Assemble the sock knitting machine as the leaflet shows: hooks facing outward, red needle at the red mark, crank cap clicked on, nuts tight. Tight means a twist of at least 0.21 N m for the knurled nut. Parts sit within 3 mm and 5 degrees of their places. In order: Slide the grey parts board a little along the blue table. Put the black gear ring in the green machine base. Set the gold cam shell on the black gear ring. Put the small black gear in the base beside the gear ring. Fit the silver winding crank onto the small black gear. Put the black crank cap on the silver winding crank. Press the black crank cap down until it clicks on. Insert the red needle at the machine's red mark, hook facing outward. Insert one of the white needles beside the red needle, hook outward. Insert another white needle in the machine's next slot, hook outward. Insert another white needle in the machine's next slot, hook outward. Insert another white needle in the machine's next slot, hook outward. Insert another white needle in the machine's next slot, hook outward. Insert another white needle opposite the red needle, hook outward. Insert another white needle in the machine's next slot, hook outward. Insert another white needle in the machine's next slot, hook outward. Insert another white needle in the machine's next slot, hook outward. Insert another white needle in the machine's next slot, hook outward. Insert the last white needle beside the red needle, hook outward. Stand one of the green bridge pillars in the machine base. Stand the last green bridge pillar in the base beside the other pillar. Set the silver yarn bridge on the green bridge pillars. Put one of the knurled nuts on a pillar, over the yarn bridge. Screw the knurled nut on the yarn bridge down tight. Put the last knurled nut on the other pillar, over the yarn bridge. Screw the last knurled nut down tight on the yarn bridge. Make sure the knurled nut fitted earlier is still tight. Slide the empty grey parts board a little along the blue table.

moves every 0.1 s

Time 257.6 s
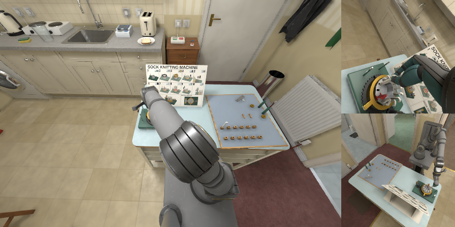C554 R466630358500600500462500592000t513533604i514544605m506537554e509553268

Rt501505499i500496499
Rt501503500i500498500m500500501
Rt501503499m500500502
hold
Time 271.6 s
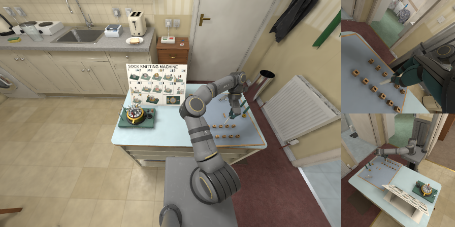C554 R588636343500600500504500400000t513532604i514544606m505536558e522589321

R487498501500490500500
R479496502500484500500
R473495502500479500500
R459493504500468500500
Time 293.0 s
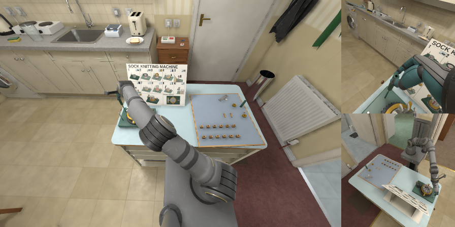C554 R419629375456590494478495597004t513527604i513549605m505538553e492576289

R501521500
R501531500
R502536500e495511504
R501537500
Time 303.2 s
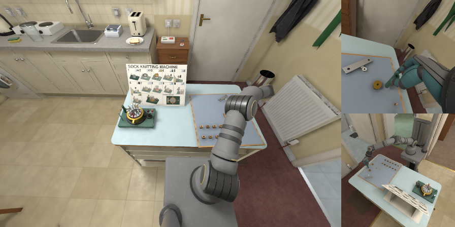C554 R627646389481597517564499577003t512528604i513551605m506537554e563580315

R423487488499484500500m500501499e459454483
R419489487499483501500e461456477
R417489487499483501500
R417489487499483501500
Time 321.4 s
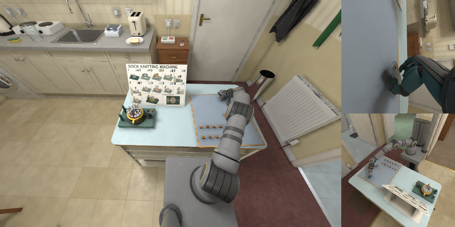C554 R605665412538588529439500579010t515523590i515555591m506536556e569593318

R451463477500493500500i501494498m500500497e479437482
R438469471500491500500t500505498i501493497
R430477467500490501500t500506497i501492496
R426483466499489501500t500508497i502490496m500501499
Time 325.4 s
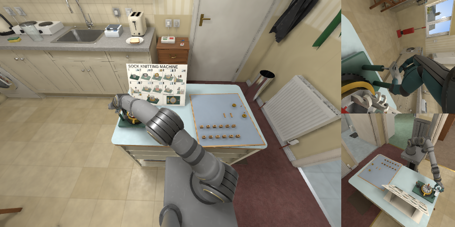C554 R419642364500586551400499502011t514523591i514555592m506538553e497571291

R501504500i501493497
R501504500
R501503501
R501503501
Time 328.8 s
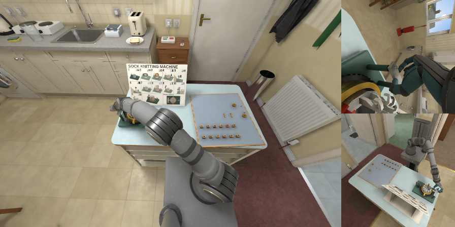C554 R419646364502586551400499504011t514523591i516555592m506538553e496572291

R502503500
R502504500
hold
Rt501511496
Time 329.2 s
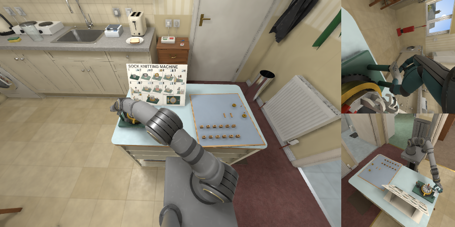C554 R419647364501586551400499504011t513523591i514555592m506538553e496572292

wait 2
R501499501t502511496
R500496501e496501496
hold
R500496500
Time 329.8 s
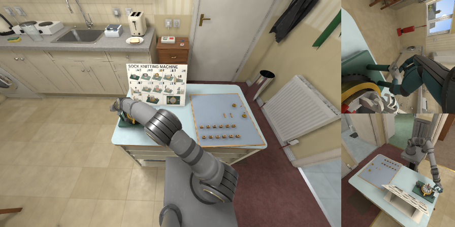C554 R419646364502586551400499504011t514522591i515554592m506538553e496573291

R500498500t501510496i502489494
R500501500t501506497i502492496
R501503500t500504498i501494497
R501504500
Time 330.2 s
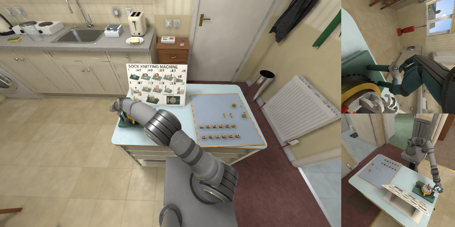C554 R419647364502586551400499504011t514522591i515555592m506538553e495573291

hold
hold
hold
Rt500505498i501493497
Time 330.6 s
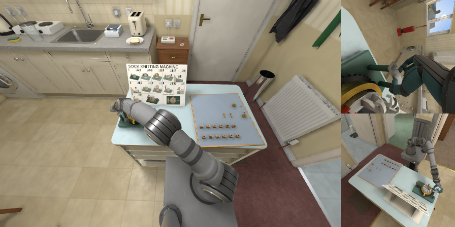C554 R419648364502586551400499504011t514522591i515555591m506538553e495573291

hold
hold
R501501500
R501502500
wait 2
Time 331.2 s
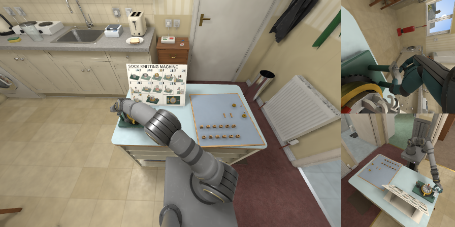C554 R419648364502586551400499504011t514522591i515555591m506538553e495573291

hold
hold
R501501501
R501502501
hold
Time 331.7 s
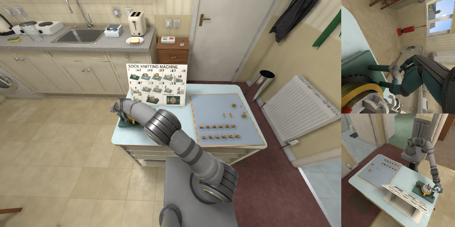C554 R419649364502586551400499504011t514522591i515555591m506538553e495574292

R501501500
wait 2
Rt500504499i501495498
Rt500501499i500498499
Rt500499500i500501500
Rt500498500i500501500
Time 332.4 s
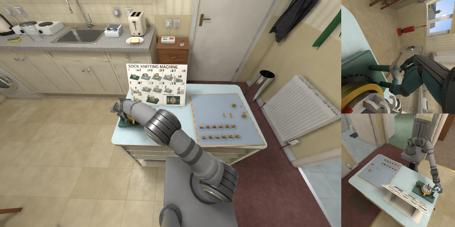C554 R419649364502586551400499504012t514522591i514555592m506538553e495574292

Rt500497500i500502500
Rt500497500i500502500
Ri500503500
Rm500499504
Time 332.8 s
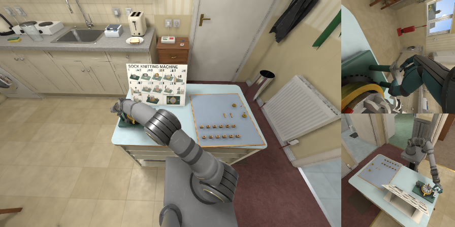C554 R419649364502586551400499504017t513519591i514558592m506538553e495574292

Rm500498506
Rm500498506
R501496500m500500505
R501486500t500501500m500501504
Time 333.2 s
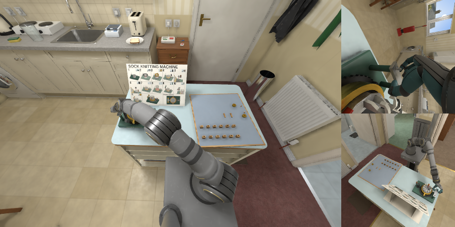C554 R419649364502586551400499504017t513518591i514559592m506536559e495574292

R501474500
R501466500
R501465500
R501475501
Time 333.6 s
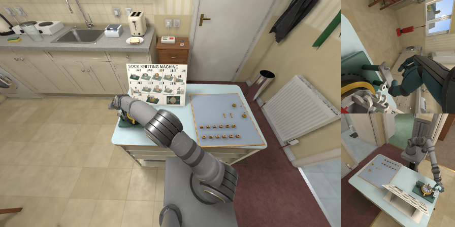C554 R419640364502586551400499504016t513519591i514559592m506537562e496570289

hold
R501495501
hold
hold
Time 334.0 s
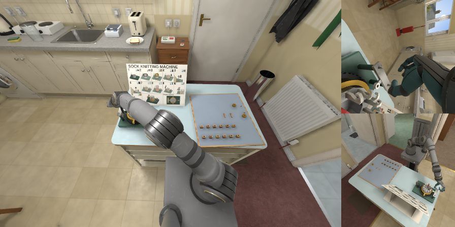C554 R419637364502586551400499504016t513519591i514559592m506537562e496570288

R501499500
Rt501499501i499501502m500500501
Rt501495506i500507508m499500510
Rt500485513i501518513m498509528
Rt500476512i503524510m499535539
Rt500476505i505520503m500546531
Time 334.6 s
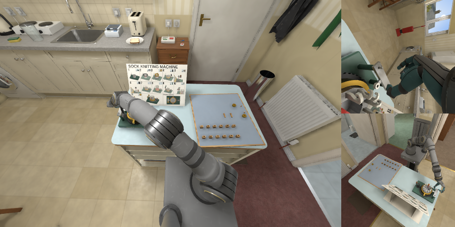C554 R419637364502586551400499504046t514504604i515579605m504547592e496570288

Rt499485499i505510499m502541513
Rm502524502
hold
Ri501503499
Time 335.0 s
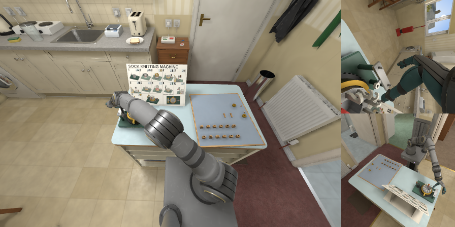C554 R419637364502586551400499504081t513490603i519586605m506589606e496570288

hold
hold
R508492501500501500500t500509502i500497501m500497500
R517485503499503500500t500515502i500491501m500491500
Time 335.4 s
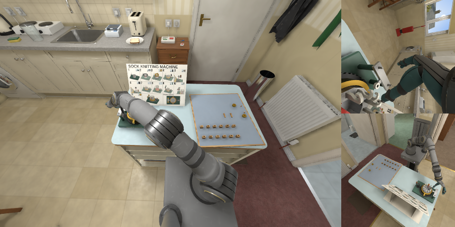C554 R419636364502586551400499504081t513491603i520587605m506589606e497569288

R537484506497507500500t500516501i500488500m500489500
R555490509496512501500t500512500i500491499m500489500
R571499511495515501500t499511500i500491500m500489500
R578505512494517501500i500489500m500488500e531475495
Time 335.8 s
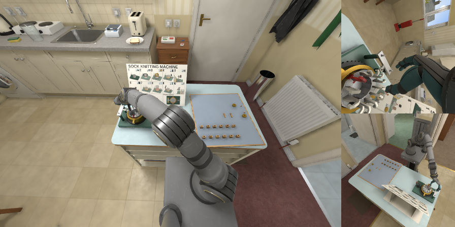C554 R434633366506588548401499515053t513509605i520573605m506575606e504561286

R582509512494517501500t500507500i500490500m500488500e532478497
R583511513493517501500t501508499i500500499m500499499
R584511513493517501500t500501500i500498500m500498500
R584511513494518502500t500501500i500497500m500497500
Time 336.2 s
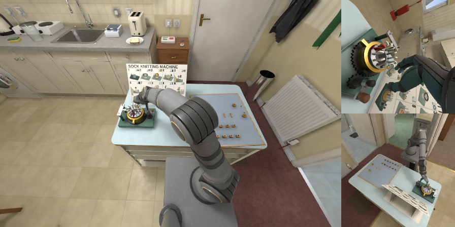C554 R460636370513591539406499534037t513517604i520567605m506567605e515554286

R584511513494518502500t500509498i500492499m500491498
R584511512494518502500t500501500i500499500m500499500
R584512513494517502500t500497500i500501500m500501500
R584512513494517503500m500502501e522496504
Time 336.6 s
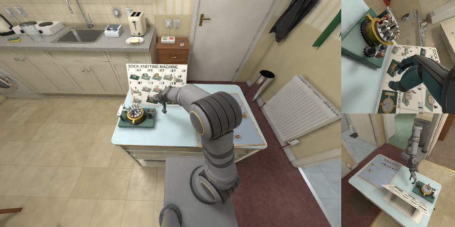C554 R488640373517594530414499552032t513519604i520563605m506563605e525551287

R584511513495517503500
R583511512495517504500
R584511512495518504500
R584511513495518504500
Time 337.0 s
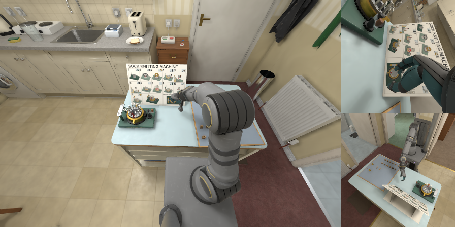C554 R515643377518596521426499567035t513516604i520563605m506563605e532551289

R584512513495518504500
R583511513496517504500
R584511513496517504500
R584511513497517505500e517514524
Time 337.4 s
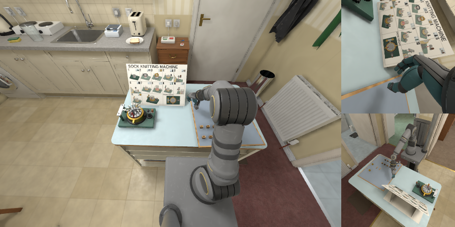C554 R542647381517598513441500580035t513515604i520563605m506563605e538553295

R585511512497518505500e518518526
R584511512497518505500e520521527
R584511512497518505500e524524528
R584511512498517505500e527527528
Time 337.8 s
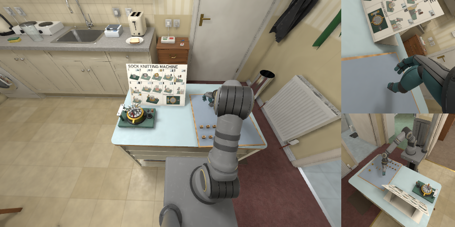C554 R569651385513599506458500591035t513515604i520563605m506563605e544560304

R584511512498517505500
R584511512499517506500
R584511512499518506500
R583512512499518506500
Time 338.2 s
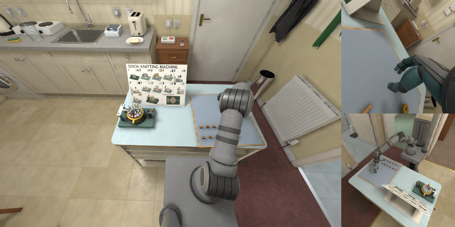C554 R596655389507600502476500597035t513515604i520563605m506563605e555571313

R581512511499517505500
R575513510500515505500
R557516507500512504500
R537518505501508502500
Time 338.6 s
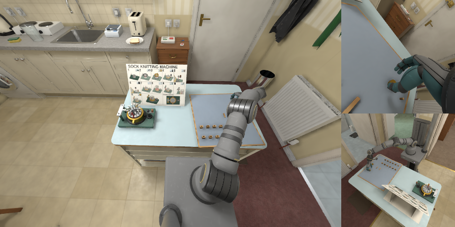C554 R620659392501600499494501600035t513515604i520563605m506563605e569588316

R518515503
R507508502501502500500
hold
hold
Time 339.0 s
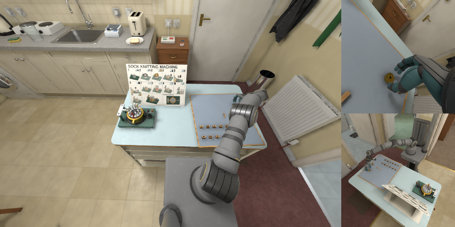C554 R625663392500600500498500600035t513515604i520563605m506563605e573593316

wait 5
R499500500
hold
hold
hold
R499505501
R498510501
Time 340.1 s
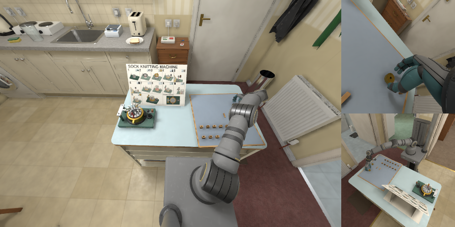C554 R624663392500600500497500600035t513515604i520563605m506563605e573593316

R498515501
R499515500
R500510500
R500505500
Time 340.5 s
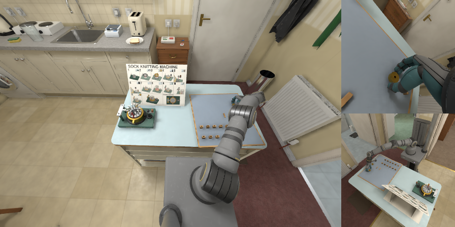C554 R624668393500600500497500600035t513515604i520563605m506563605e573595316

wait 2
R500500500
hold
Rt500505500i500495500m500494500
Rt500510500i500490500m500490500
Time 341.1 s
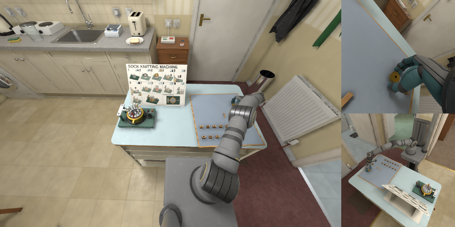C554 R624668393500600500497500600033t513516604i520562605m506562605e573596317

Rt500504500i500499500m500498500
Rt500500501i500499500m500499500
Rt500502500i500498500m500497499
Rt501508498i500494499m499494498
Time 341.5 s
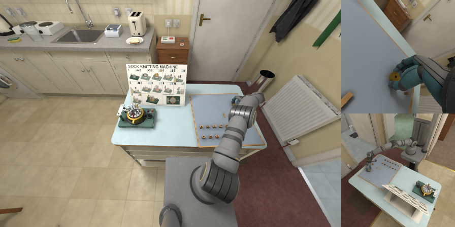C554 R624668393500600500497500600024t513520605i520557605m506557605e573596317

Rt501513496i499493498m499492497
Rt501513496
R500492500t501513497i499494499m500493498
R500480500
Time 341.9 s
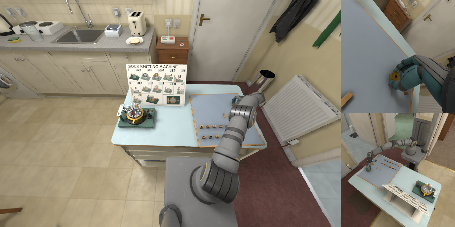C554 R624667393500600500497500600021t513522604i520556605m505556605e573596316

R500469500
R500464500e493484499
R500470500
R500481500
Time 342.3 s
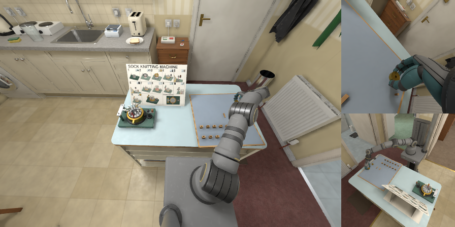C554 R624657393500600500497500600021t513522604i520556605m505556605e572591316

R500491500
hold
hold
hold
B500501500
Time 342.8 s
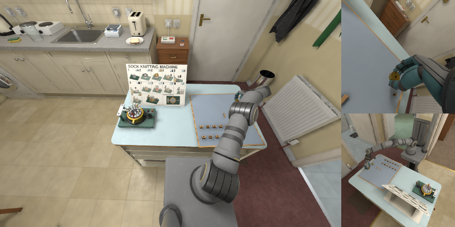C554 R624656393500600500497500600021t513522604i520556605m505556605e571590316

B500508500
B501520500
Rt500513497i499493498 B501535500
B501548500
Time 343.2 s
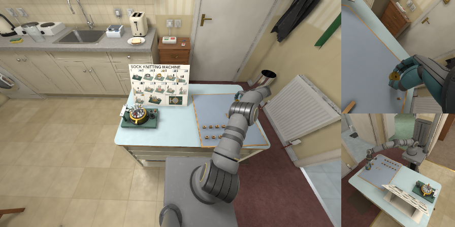C554 R623656393499600500497500600021t513522604i520556605m505556605e570590316

B502557499
B502561499
B502561500
B501557500
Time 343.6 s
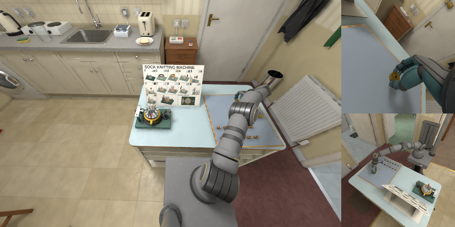C554 R624656393500600500497500600021t512522605i520555605m505556605e571590316

B501548500
B501536499
B501522500
hold
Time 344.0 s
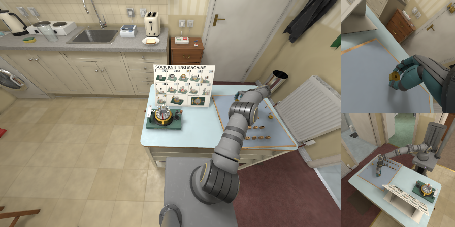C554 R625656393500600500497500600021t512522605i520555605m505556605e572590316

hold
hold
hold
hold
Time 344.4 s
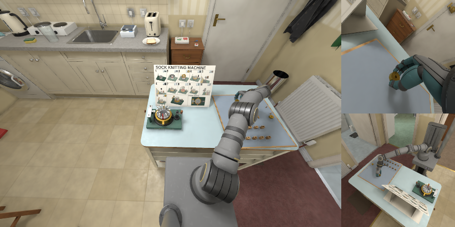C554 R624656393500600500497500600021t512522605i520555605m505556605e571590316

hold
R493490498500497500500
R484481496500492500500
R465476491500482500500
